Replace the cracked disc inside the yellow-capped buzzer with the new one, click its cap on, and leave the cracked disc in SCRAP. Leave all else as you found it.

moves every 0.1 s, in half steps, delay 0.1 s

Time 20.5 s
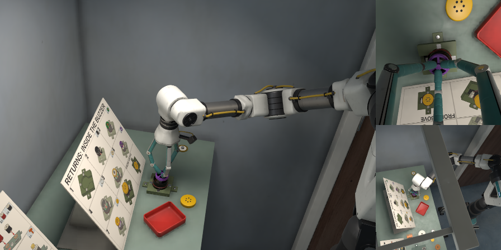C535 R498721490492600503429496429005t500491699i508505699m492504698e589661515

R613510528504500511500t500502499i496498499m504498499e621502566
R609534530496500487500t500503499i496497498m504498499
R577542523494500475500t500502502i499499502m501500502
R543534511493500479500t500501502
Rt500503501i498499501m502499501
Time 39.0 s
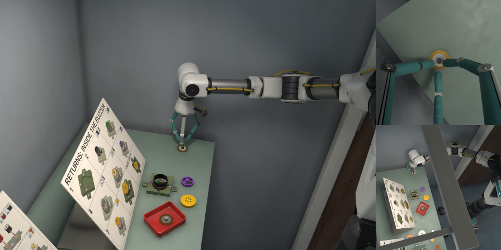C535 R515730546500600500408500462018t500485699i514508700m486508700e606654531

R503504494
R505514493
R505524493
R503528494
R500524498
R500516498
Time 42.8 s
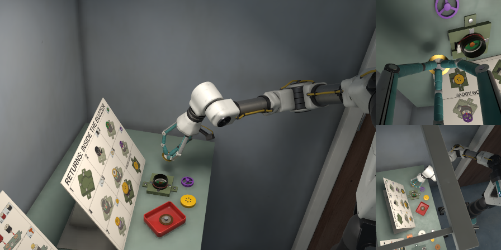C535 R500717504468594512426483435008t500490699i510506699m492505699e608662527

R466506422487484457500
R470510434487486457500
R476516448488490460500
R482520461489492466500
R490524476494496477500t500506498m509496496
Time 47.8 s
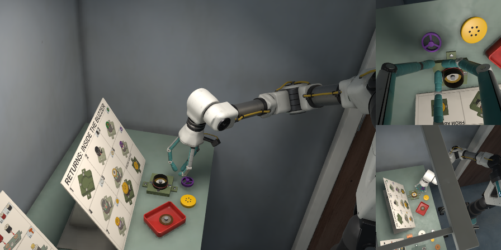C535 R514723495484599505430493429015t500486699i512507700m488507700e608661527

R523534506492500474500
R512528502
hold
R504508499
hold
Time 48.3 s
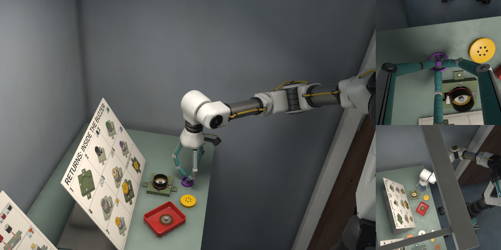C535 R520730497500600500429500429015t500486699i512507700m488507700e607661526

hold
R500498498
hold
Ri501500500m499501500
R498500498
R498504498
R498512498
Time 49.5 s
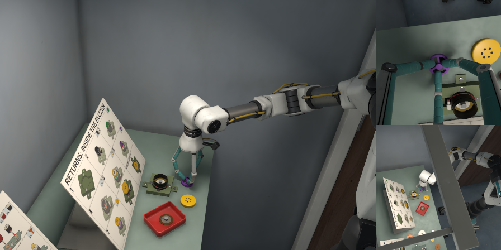C535 R520734497500600500429501429016t500486699i513507700m487507700e607663525

hold
hold
R502498498t500503500i497499500m503498500
Rt500505500i495498500m505497500
Rt500505500i495498500
Rt500505500i499499500m501500500
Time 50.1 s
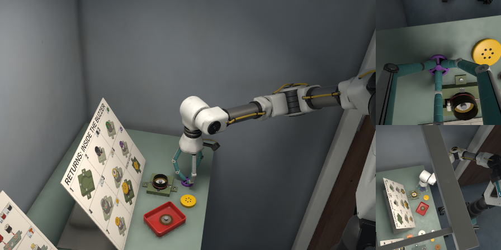C535 R520734497500600500429500429010t500489700i510506700m490506700e607663525

Rt500503499i495497498m505497498
Rt500506497i490494495m510494495
hold
Rm509495496
Ri491495497
hold
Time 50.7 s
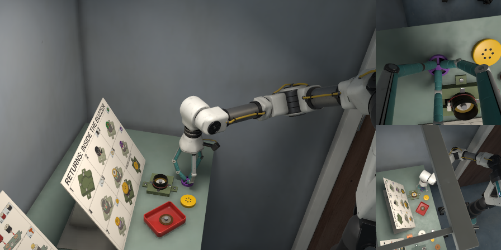C535 R520735497500600500429501429008t500490699i509505699m491505699e607663525

hold
R500486498
R499472496500500502500
R493446493504500513500
R480426487506500523500
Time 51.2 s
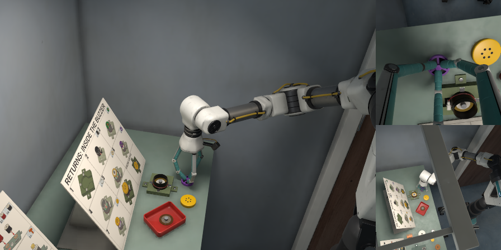C535 R520732497500600500429500429008t500490699i509505699m491505699e607662526

R453420478511500532500
R426428470509500534500
R399450463504500515500
R388472464497500491500
R402492470492500474500
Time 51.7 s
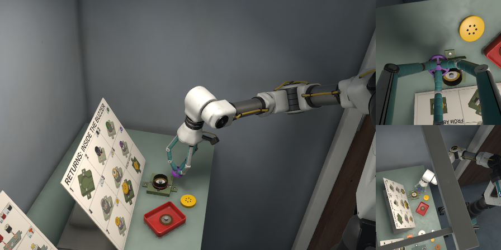C535 R509720493483598505430492429008t500490699i509505699m491505699e604661525

R429506476491500468500
R462516486494500475500
R485520492
R497516495
hold
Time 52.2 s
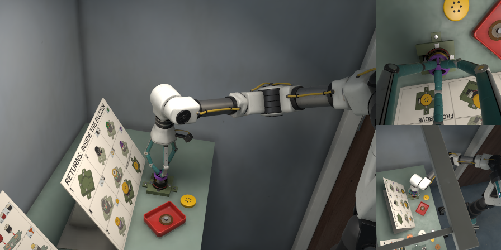C535 R496722489500600500429501429008t500490699i509505699m491505699e584658513

R500502498
hold
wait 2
R503500496
R503502496
R502506498
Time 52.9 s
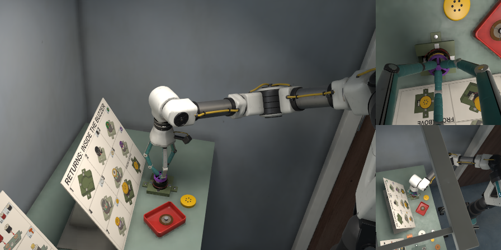C535 R496723489500600500429500429008t500490699i509505699m491505699e584659513

R502508498
R502512498
R501512496
R501512496
R501512496
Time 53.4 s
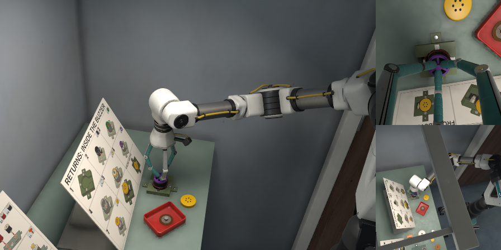C535 R496725489500600501429501429008t500490699i509505699m491505699e584659513

R502512498
R502514498
R502510498500500502500
R500506498
hold
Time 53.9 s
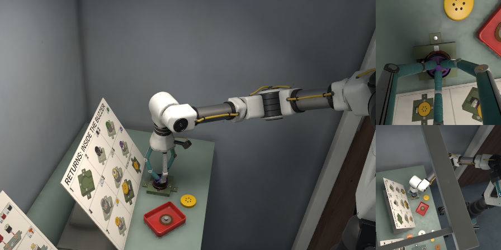C535 R496728489500600500429500429008t500490699i509505699m491505699e585660512

hold
hold
R502496498t500503499i495498498m504498499
R502492498t500501500i500501500m500500501
R502488498t500499500i501501500m499500500
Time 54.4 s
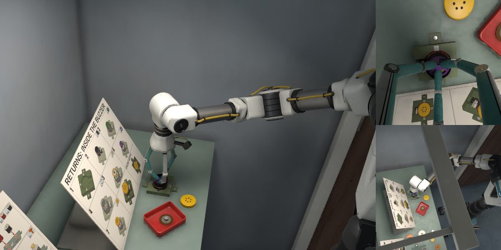C535 R496729489499600500429500429009t500490699i510506700m490506700e585661512

R500482498t500498500i502500500m499501499
R500474498t500497500i502500500m498501499
R501470496t500497500i502501500
R503474496i502502500m498501500
Rt500498500
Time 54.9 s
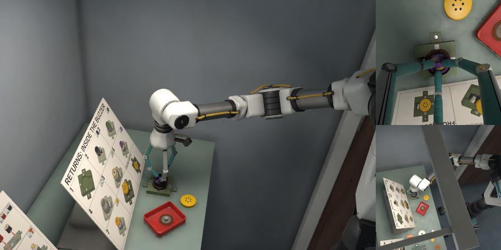C535 R496725489499600500429500429015t500486699i512507700m488507699e585660513

Rm499501500
hold
R500498498
hold
R503496496t500497500i503501500m497502500
R509490495501500506500t500491500i508504500m492504500
R518482491503500517500t500486500i512507500m488507500
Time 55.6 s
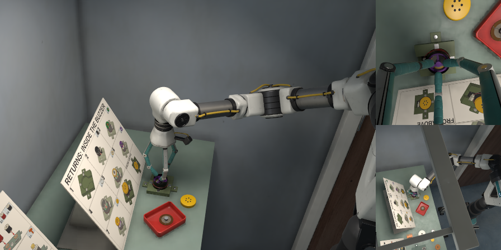C535 R496724489499600500429499429025t500481699i516509700m484509699e585659513

R537478482507500530500t500484500i514509500m485508500
R557476471508500538500t500485500i514508500m486508500
R589484451507500533500
R607494440502498523500
R607508438498498500500
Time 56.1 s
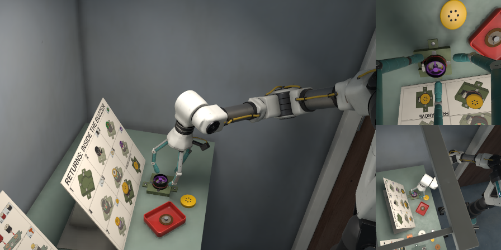C535 R507721483479598505431488429065t500461699i534519700m466519699e602665521

R592522446494500477500
R565536460492500462500
R541544470492500460500
R523542481495500471500
R512532490
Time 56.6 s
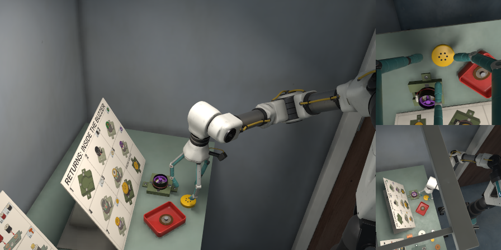C535 R521727475497600500430498429066t500461699i534520700m466519699e602667519

R507520495
hold
hold
hold
hold
R497506491
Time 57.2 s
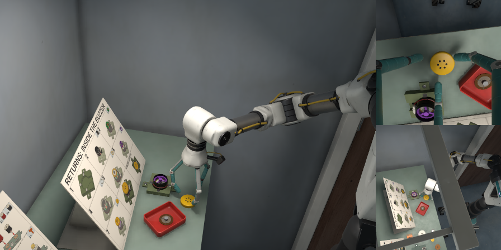C535 R522730475500600500430500429066t500461699i534520700m466519699e602668518

R492514487
R492524487
R495526491
R499524496
R501516496500500500500
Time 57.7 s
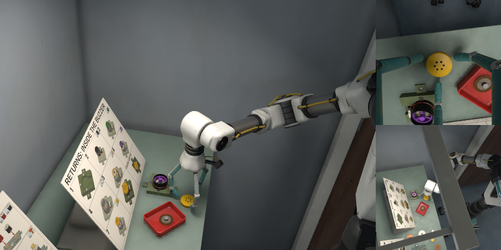C535 R521735473500600500430500429066t500461699i534520700m466519699e601670516

R500510498
hold
hold
R503498496
hold
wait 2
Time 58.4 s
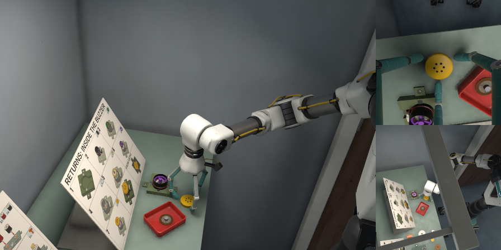C535 R521736473500600500430500429066t500461699i534520700m466519699e601670516

Rt500502500i497499500m502499500
Rt500505500i495498500m504498500
Ri495497500
Rt500505500i496497500m504498500
Rt500505500i495497500m504498500
Ri495497500m504498500
Rt500505500i495497500m504498500
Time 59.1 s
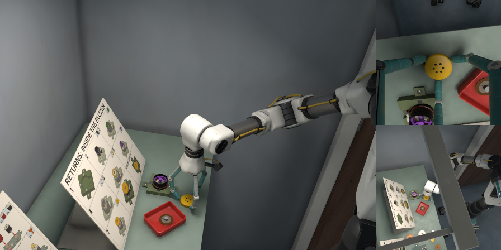C535 R521736473500600500430500429053t500468699i528516700m471517699e601670516

Rt500505499i492495498m507496499
Rt500516496i479488493m520488494
Rt500526492i467481487m533481488
Rt500527491i465480486m535480486
hold
Rm536480487
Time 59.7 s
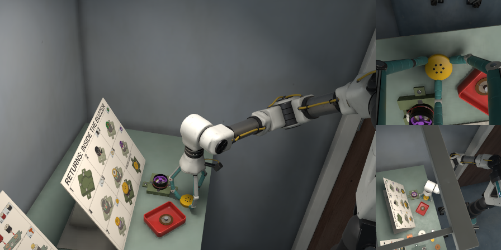C535 R521736473500600500430500429047t500472698i525515699m472516699e601670516

Rt500524493i465479486
hold
hold
R500486498
R500472500502500502500
R495452503502500511500e507482521
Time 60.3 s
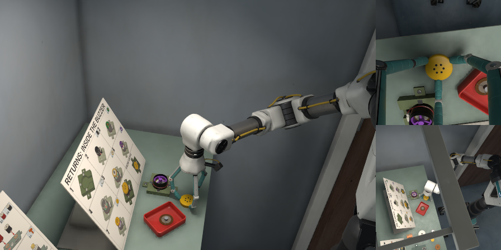C535 R521736473500600500430500429047t500472698i526515699m473516699e601670516

R489436508505500521500
R473430520507500533500m536481486
R456436532508500538500
R430448547507500530500
R409460560504500515500
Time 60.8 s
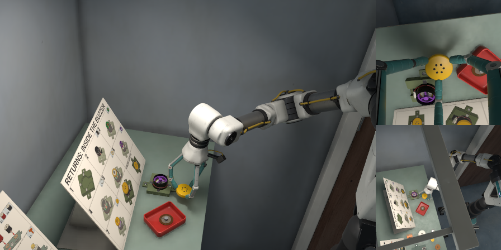C535 R515724477483599503430490429047t500472698i526515699m473517699e604666521

R401476561499500492500i464481485
R411490552496500475500
R431500538493500467500
R453508525493500467500
R474516512494500477500
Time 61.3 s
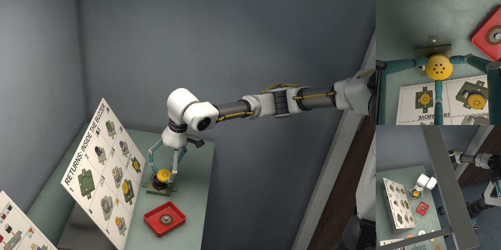C535 R498721488492600502430496429047t500472698i526515699m473516699e588660516

R489522504
R498518500
hold
R502502498502500500500
hold
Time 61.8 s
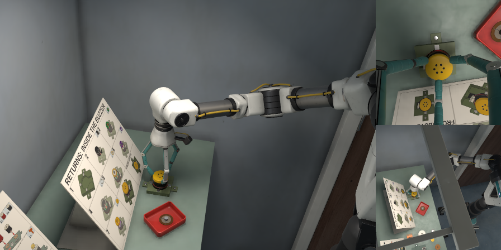C535 R496725489500600499430500429047t500472698i526515699m473516699e585659513

hold
hold
R500502498
R500508498
R500514498t500523494i463481486m537481486
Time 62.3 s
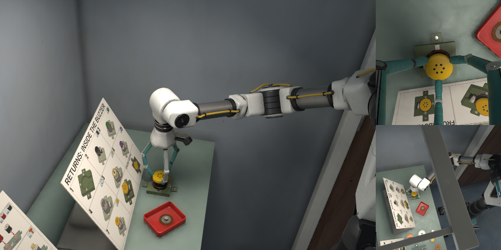C535 R496725489500600500430500429047t500472698i526515699m473516699e585659513

R503518496
R503522496i464482486
R502522498
R502520498
R500522498t500523493m536482487
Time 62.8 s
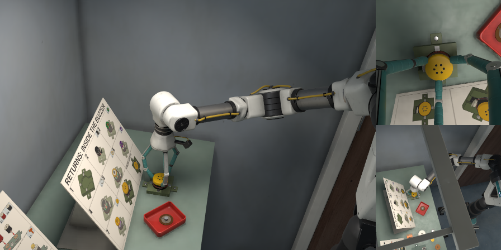C535 R496728489500600500430500429047t500472698i526515699m473516699e585660513

hold
R500516498
R500508498t500525493i465480487m533480488
R502500498
R502496498
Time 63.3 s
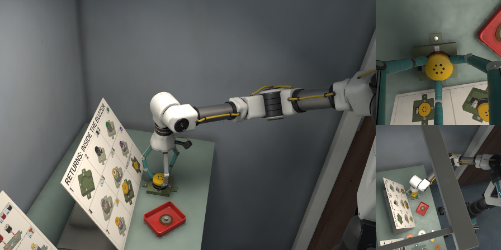C535 R496728489500600500430500429047t500472698i526515699m473516699e585660512

R502492498
hold
hold
hold
Rt500519495i473485491m526486492
